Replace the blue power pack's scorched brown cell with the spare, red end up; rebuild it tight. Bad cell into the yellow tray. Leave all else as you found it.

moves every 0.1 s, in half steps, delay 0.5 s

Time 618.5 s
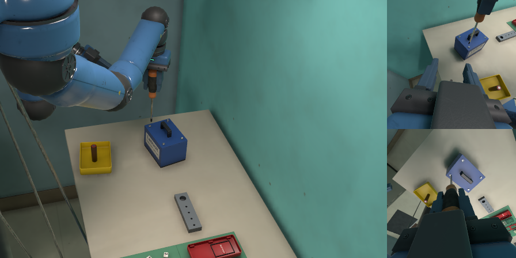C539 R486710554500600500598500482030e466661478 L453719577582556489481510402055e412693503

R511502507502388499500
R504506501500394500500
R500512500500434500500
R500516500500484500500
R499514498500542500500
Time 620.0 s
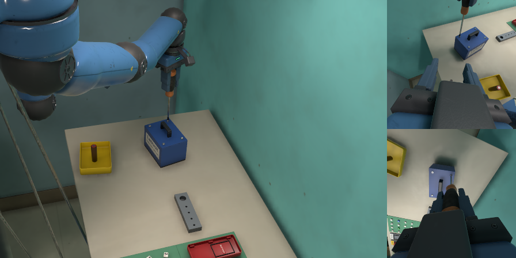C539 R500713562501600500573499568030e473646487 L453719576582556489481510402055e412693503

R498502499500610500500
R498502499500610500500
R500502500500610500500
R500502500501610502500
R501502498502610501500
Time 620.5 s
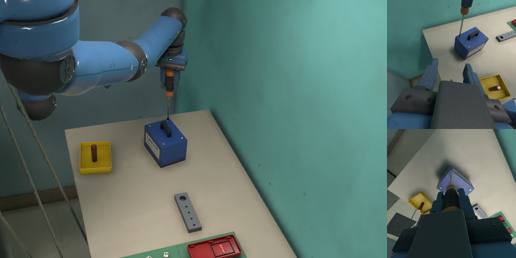C539 R500713562501600500596499471030e473646487 L453719576582556489480510402055e412693503

R498502499500610500500
R500502500500610500500
R500502500500610500500
R500502500500610500500
R500502500500610500500
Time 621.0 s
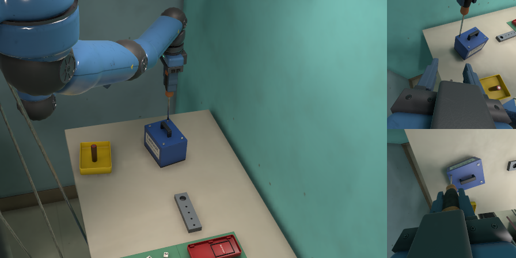C539 R500713562500600500523500403030e473645487 L453719576582556489481510402055e412693503

R500502500500610500500
R501502498500610500500
R501502498500604500500
R501502498500564500500
R501502498500522500500
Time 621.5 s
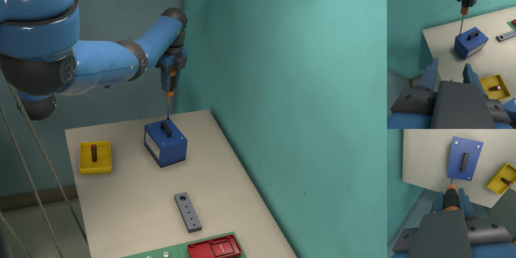C539 R500713562500600500428500431030e473645487 L453719576582556489481510402055e412693503

hold
hold
R500492500
R498482499500492500500
R498482499500454500500
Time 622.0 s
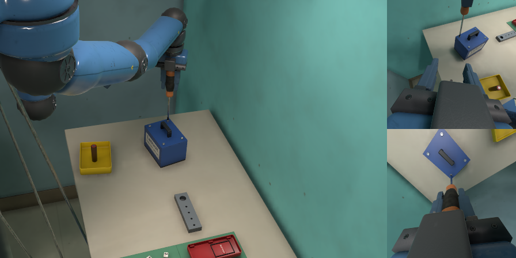C539 R500713562500600500401500513030e473646487 L453719576582556489481510402055e412693503

R500492500500412500500
R500496500500392500500
R500498500500390500500
R500500500500390500500
R500498500500390500500
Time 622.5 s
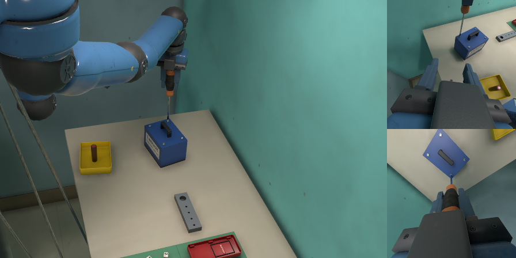C539 R500711562500600500401500513030e473647487 L453719577582556489480510402055e412693503

R498498499500390500500
R499500498498390499500
R499500498498388499500
R500498500500388500500
R500498500499390502500
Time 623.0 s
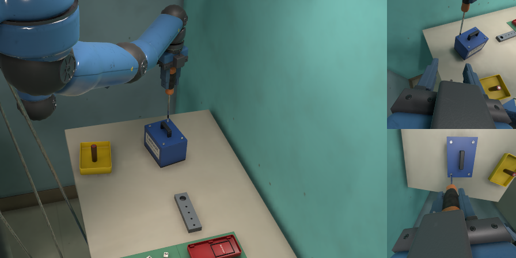C539 R500710562500600500432500427030e473646487 L453719577582556489480510402055e412693503

R501500498499390502500
R501502498500390500500
R501504498500390500500
R500502500500390500500
R500504500500396500500
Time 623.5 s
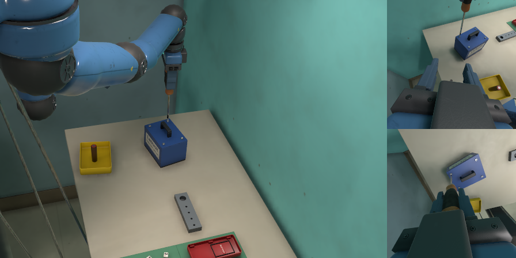C539 R500710562500600500529500404030e473647487 L453719577582556489480510402055e412693503

R500508500500434500500
R500510500500486500500
R500508500500544500500
R499504498500588500500
R498502499500606500500
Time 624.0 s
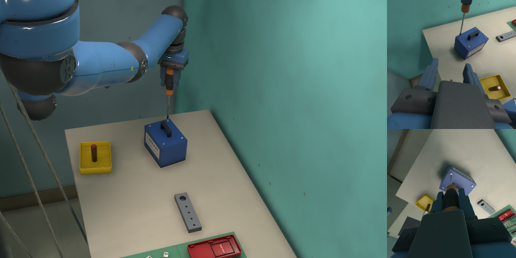C539 R500711562500600500594500467030e473646487 L453719577582556489480510402055e412693503

R498502499500610500500
R498502499500612500500
R498502499500612500500
R500502500500610500500
R500502500499610502500
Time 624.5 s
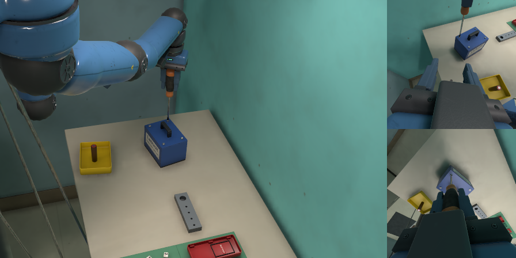C539 R500713562500600500596500472030e473646487 L453719577582556489480510402055e412693503

R501502498502610501500
R499502498500610500500
R500502500500612500500
R500502500500612500500
R500502500500610500500
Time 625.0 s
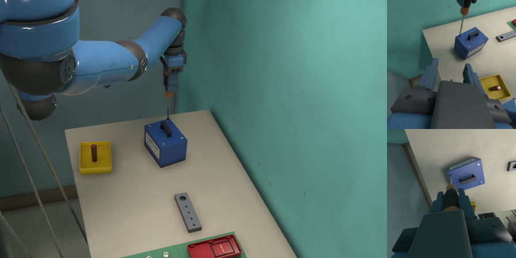C539 R500713562501600500524499403030e473645487 L453719577582556489481510402055e412693503

R500502500500610500500
R500502500500612500500
R501502498500604500500
R501502498500564500500
R501502498500522500500
